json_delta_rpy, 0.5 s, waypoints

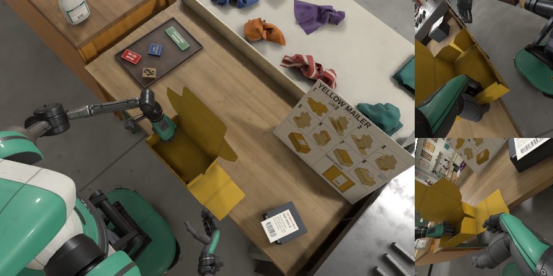R 323 -220 79, 9 98 -17, 88 -15 -46, 70, tips 15 4 124, 21 89 125, 4 89 125, -12 90 122, -28 92 108. L 448 118 23, 1 24 -97, -1 97 24, 4, tips 15 -38 122, 21 -56 123, 4 -57 123, -12 -58 120, -28 -59 109. Base. Camera 243 -272 1183, 27 21 -94, 71 -70 5

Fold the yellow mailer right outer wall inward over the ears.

{"right": {"position": {"x": 20.5, "y": 8.6, "z": -73.1}, "rotation": {"roll": 3.9, "pitch": 8.4, "yaw": -14.8}, "grip": 0.69, "thumb": {"thumb_x": 0.0, "thumb_y": 4.0, "thumb_z": 0.0}, "index": {"index_x": 0.0, "index_y": -2.0, "index_z": 0.0}, "middle": {"middle_x": 0.0, "middle_y": 0.2, "middle_z": 0.0}, "ring": {"ring_x": 0.0, "ring_y": -2.0, "ring_z": 0.0}, "little": {"little_x": 0.0, "little_y": -2.0, "little_z": 1.0}}, "left": {"position": {"x": -5.2, "y": 1.6, "z": -12.2}, "rotation": {"roll": 0.8, "pitch": 1.1, "yaw": 0.0}, "grip": 0.00, "thumb": {"thumb_x": 4.9, "thumb_y": -29.3, "thumb_z": -14.4}, "index": {"index_x": -0.7, "index_y": 11.0, "index_z": -4.2}, "middle": {"middle_x": 0.0, "middle_y": 4.9, "middle_z": -1.7}, "ring": {"ring_x": 0.1, "ring_y": 1.1, "ring_z": -0.4}, "little": {"little_x": 0.1, "little_y": -0.6, "little_z": 0.0}}, "base": {"forward": -0.1, "left": 0.0, "turn_left": 0.0}}
